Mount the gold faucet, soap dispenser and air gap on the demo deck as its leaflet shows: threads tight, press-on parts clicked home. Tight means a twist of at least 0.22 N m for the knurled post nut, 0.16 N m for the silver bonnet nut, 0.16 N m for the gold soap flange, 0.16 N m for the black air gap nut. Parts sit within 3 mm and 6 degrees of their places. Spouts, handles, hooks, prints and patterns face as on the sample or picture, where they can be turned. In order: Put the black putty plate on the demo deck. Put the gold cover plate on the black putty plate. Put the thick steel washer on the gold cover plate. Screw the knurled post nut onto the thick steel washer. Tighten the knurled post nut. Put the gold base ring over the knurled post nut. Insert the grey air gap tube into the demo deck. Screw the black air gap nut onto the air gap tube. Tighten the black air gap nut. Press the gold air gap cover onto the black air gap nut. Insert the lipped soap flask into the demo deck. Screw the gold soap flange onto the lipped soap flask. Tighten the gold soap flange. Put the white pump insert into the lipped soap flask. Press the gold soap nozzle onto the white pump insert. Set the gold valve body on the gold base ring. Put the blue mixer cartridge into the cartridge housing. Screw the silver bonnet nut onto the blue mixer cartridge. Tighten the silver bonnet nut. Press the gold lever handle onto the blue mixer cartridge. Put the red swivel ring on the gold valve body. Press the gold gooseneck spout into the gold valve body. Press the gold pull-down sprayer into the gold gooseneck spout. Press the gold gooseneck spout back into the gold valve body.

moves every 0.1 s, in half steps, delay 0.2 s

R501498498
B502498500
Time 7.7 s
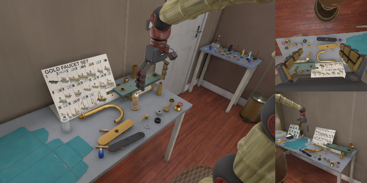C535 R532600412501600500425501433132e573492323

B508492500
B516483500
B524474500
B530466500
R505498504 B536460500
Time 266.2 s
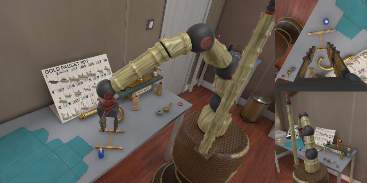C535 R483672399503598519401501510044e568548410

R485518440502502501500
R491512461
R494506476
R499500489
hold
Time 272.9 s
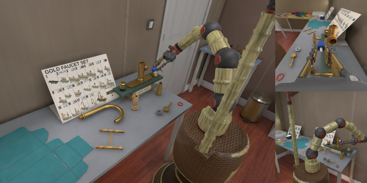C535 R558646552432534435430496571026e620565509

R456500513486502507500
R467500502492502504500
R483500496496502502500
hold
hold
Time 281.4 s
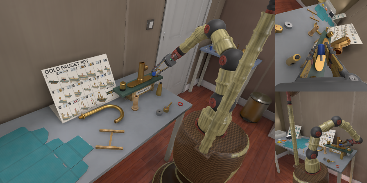C535 R556654536430551450434428520026e621552490

R489502478535486514500
R488500480535486514500
R487500479535484514500
R487498479535484514500
R486500476535484514500
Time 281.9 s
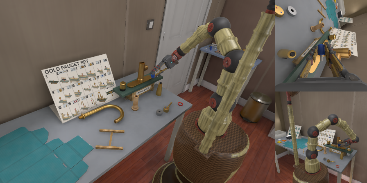C535 R553655531429557458443419487026e621548481

R484500476535484514500
R482502475535484514500
R480502473535484514500
R480502473535484514500
R477500471537484512500
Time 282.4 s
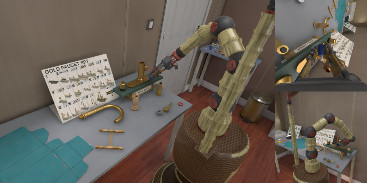C535 R549656526428560465455421458026e620546472

R475500471537484512500
R472498471535484511500
R470498473535484511500
R466498475537486512500
R464498475537486512500
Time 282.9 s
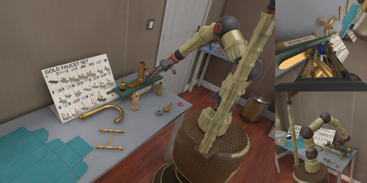C535 R541657519426562475473438427026e620544462

R461496475536486509500
R460498480536484509500
R457502483536484509500
R452504489536486509500
R451506493536486509500
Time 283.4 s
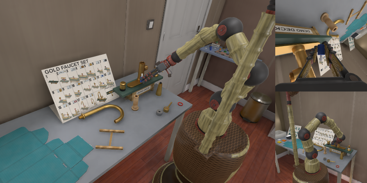C535 R531657514424563484487461409026e620545454

R452510499536486509500
R452512504535486508500
R458514507529490506500
R468512507523492506500
R481506507516494506500
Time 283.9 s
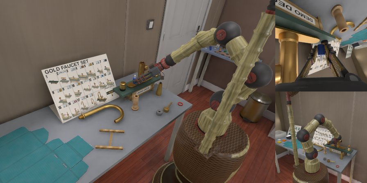C535 R518661513421561493502490400026e617550452

R489502507510496503500
R496500505
hold
Re506518489
hold
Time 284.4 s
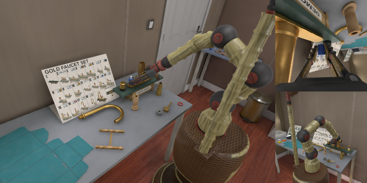C535 R514663515420560496506501400026e615552453

hold
Re501508496
hold
hold
hold
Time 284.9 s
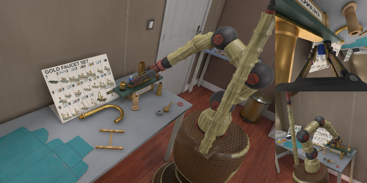C535 R514663515420560496505501400026e616554452

hold
hold
R504496501
hold
R504496501
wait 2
R503506503
R503514503500502500500
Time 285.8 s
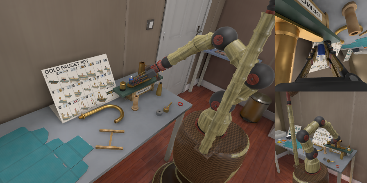C535 R514663515420560496506501400026e616554452

R503520503
R502518501501500498500
R503514500
R503510500
hold
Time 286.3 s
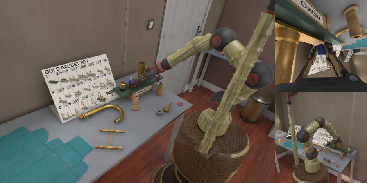C535 R514668515421561497505501400026e615556453

hold
hold
R503500500498500499516
hold
hold
hold
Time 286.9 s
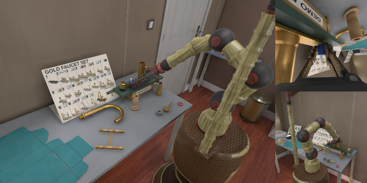C535 R514668515420560496505501400026e615557454

hold
hold
hold
hold
hold
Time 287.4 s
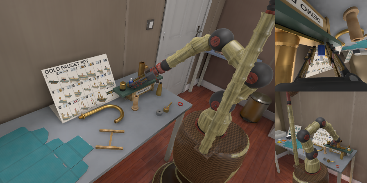C535 R514669515421561496505501400042e614557454

hold
R510486500
R518474500
R533454498
R544444495501500496500
R541438488503500490500
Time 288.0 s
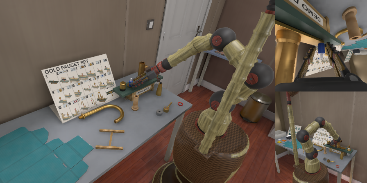C535 R518663515421561496505501400043e617554451

R533444476504498483500
R517454464505494473500
R502460466504492464500
R486466486503490461500
R477470509505490463500
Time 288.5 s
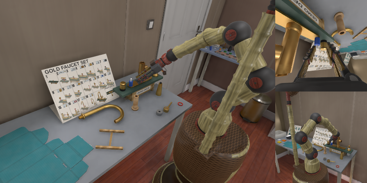C535 R523651509435576497509503400043e623542442

R472478521503490461500
R471482520503490461500
R472488515503490461500
R476492514504492464500
R480496512504494470500
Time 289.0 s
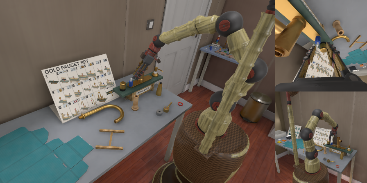C535 R516647513462592495518502402043e610537450

R485498511504494477500
R492498506502496486500
R496496502500498490500
hold
hold
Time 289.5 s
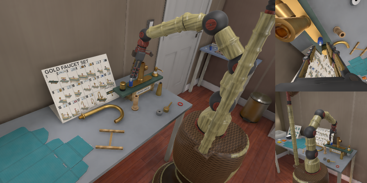C535 R512647516481598495522499402043e600539455

hold
hold
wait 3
R500506503
R499516504
R499534504
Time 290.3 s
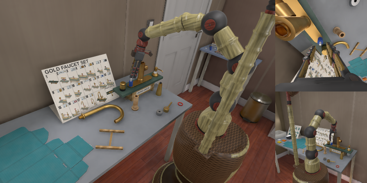C535 R512647516481598495522499402043e600539456

R501544506
R503548503
R503540500500498503479
R503526500
R503516500
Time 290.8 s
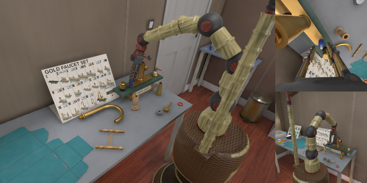C535 R511658517481598495522499402043e596542459

R503506500
hold
hold
R503496500500500500490
hold
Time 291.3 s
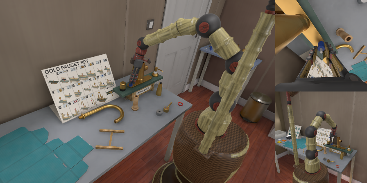C535 R511661517480598495523500403027e596543459

R503496500
hold
hold
hold
R503484500
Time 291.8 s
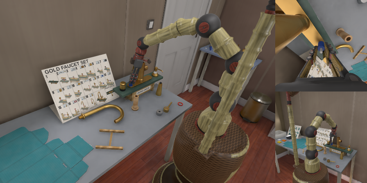C535 R511661517481598495523500403026e596543459

R504470498500502500500
R508454496497504500500
R515448494493508499500
R522450492487516500500
R530460489482524500500
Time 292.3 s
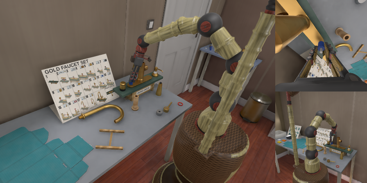C535 R513654516480598494520498402026e599541458

R537476487477530502500
R540484489476532501500
R540490489476530498500
R540492492474530497500
R541496495474530497500
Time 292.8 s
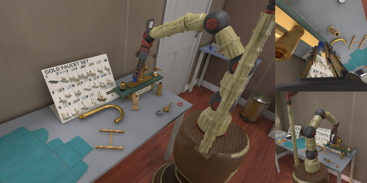C535 R520648513477596483498482402026e604538457

R541498498474532497500
R540498502474532497500
R539496506474530494500
R538496511474528494500
R538496516474528494500
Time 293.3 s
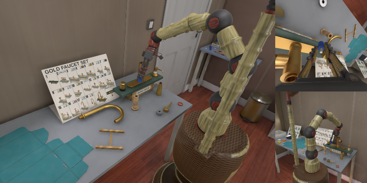C535 R530648512472591468471461413026e608538461

R539494522474530494500
R538494526474530494500
R537492531472528493500
R536492532472528493500
R533490535474528491500
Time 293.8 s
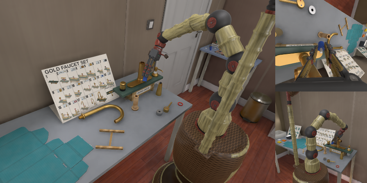C535 R540647518466582454446443438026e610540469

R530492533474528491500
R528492529474528491500
R526494525472528493500
R525492520472528490500
R524494518472526490500
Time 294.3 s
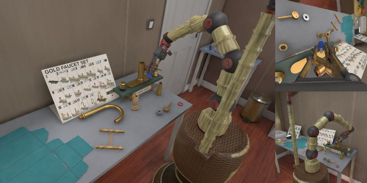C535 R547646526460574446431437465026e612544479

R522494518472526490500
R523496519472526490500
R521496522471524489500
R519496524471524489500
R520498529471524489500
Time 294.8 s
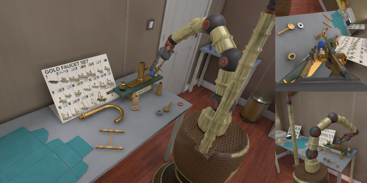C535 R553645532451562438420440502026e614548488

R519498534471524489500
R520498542471522489500
R516496550469522487500
R514498556469522487500
R511500556468522489500
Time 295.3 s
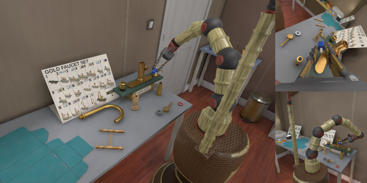C535 R558645540445552434418451530026e617555499

R507500555468522489500
R500500550468522489500
R490500541468520489500
R483500530466518490500
R473502517468516492500
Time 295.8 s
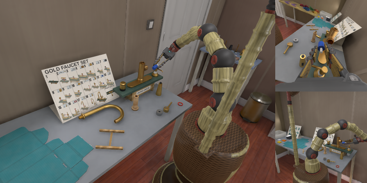C535 R559646556436537432423475559026e619567512

R468504504468516492500
R467502493472512493500
R469502487478510495500
R476500488487506497500
R485498490491504498500
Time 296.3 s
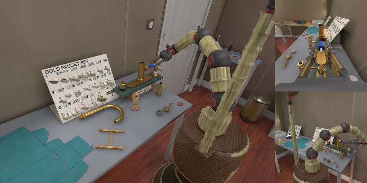C535 R552647558431525432429496571026e616573517

R494496492
hold
hold
hold
hold
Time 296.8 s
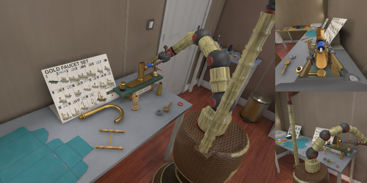C535 R549648557429522433431501573026e616573517

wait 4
R498496496
R497496495
hold
hold
hold
R499498492
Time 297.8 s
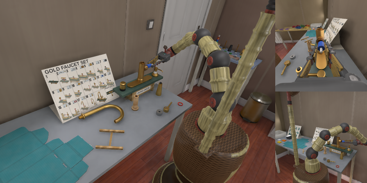C535 R549647556429522433431501573026e615573516

R496498486501500498500
R493496484503498497500
R493496486
R495496491
hold
hold
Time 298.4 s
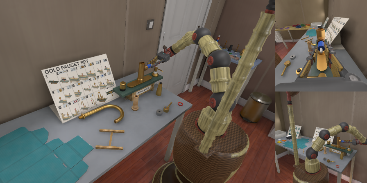C535 R547648554430524432431501572026e614572515

R503496497
hold
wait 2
R497496495
R496496492
R495496491
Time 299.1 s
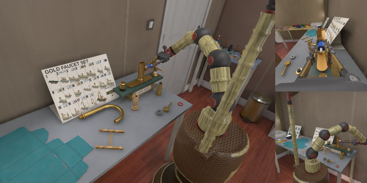C535 R547647554430524432431501572026e614571515

R496496492501500498500
hold
hold
hold
R496498492
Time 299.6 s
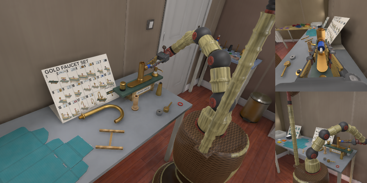C535 R547647553430524433431501572026e614570514

R490498487
R483496480
R481496476
R484496479
R489496485
R493496489
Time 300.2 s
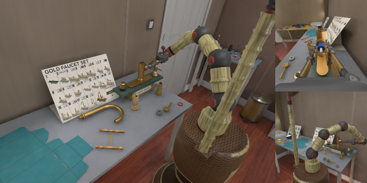C535 R543648550430524433431501572026e612569512

R495496491
R495496491
hold
hold
R498496493
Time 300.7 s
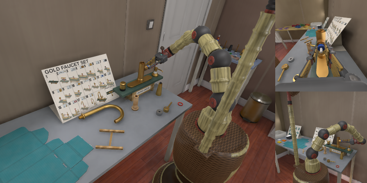C535 R542648549430524433431501572026e612568512

R501496496
R503496497
R501496498500500500500
R501496498
hold
hold
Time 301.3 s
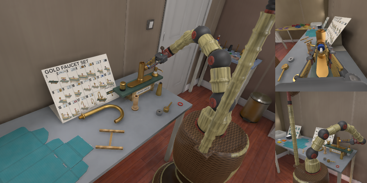C535 R542648549430524433431501572026e612569512

R501496498500500500515
hold
hold
hold
hold
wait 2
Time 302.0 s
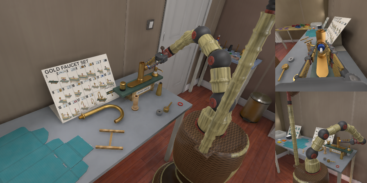C535 R543648549430524433431501572041e612569512

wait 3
R509494505
R521490515500500500518
R537486531
R547482537503500500500
R554486526508500494500
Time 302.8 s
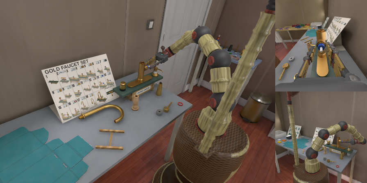C535 R547646553430524433431501572041e614570514

R557492506513500487500
R554500475518500481500
R552510453525500476500
R544518435529500472500
R536524426530500470500
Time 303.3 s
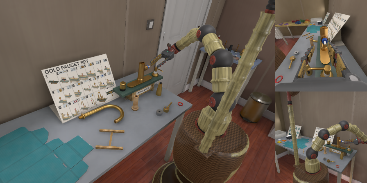C535 R559646553433537436431501573059e621561507

R524532421531500469500
R516538418530498467500
R506542414528498469500
R499546411528498469500
R496548408528498469500
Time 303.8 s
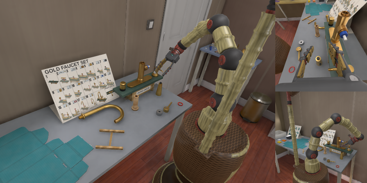C535 R566655532448570451432500573059e621543484

R496548408528500469500
R499546411528500469500
R503544412528500469500
R505542413528498469500
R506542411528498469500e501490420
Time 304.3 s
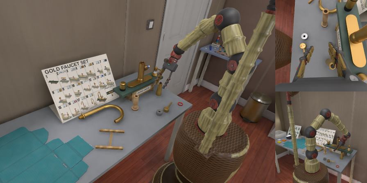C535 R565668510471591472432501573059e618534459

R505542413528498469500
R503542414527500470500
R501538420526500472500
R504540426525500474500
R504534439522500479500
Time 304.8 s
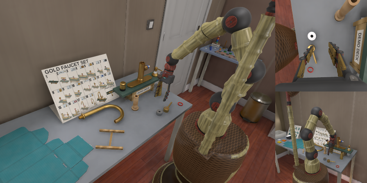C535 R565680488498600496431502572059e617532443

R505528450517500483500
R504518467510502488500
R504510480506502492500
hold
hold
